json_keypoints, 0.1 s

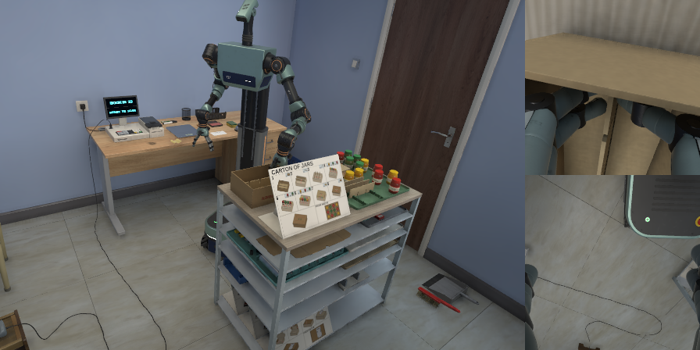R 98 -278 802, 0 1 -100, -9 100 1, 126, tips 0 -75 146, 12 74 147, -12 74 147. L 423 435 916, -7 -16 -98, 40 90 -18, 5, tips 0 12 144, 12 -9 146, -12 -12 145. Base. Camera 1970 1059 1751, -81 -37 -45, -45 89 9
{"right": {"points": [97.8, -278.8, 921.7, 104.2, -350.6, 801.1, 91.7, -205.0, 802.4], "thumb": [0.0, -74.9, 145.6], "index": [11.5, 73.7, 146.7], "middle": [-11.5, 73.7, 146.7]}, "left": {"points": [431.2, 454.2, 1034.2, 428.2, 446.0, 913.9, 418.1, 423.1, 918.4], "thumb": [0.0, 12.2, 143.6], "index": [11.5, -9.2, 146.1], "middle": [-11.5, -11.7, 145.1]}, "base": [0.0, 0.0, 0.000]}

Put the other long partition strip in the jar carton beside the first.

{"right": {"points": [97.5, -279.0, 921.8, 104.0, -350.7, 801.2, 91.5, -205.1, 802.4], "index": [11.5, 73.6, 146.8], "middle": [-11.5, 73.6, 146.8]}, "left": {"points": [431.1, 454.3, 1034.8, 428.8, 447.9, 914.0, 417.2, 421.3, 919.3], "thumb": [0.0, 13.7, 144.4], "index": [11.5, -14.1, 146.5], "middle": [-11.5, -13.4, 145.9]}}
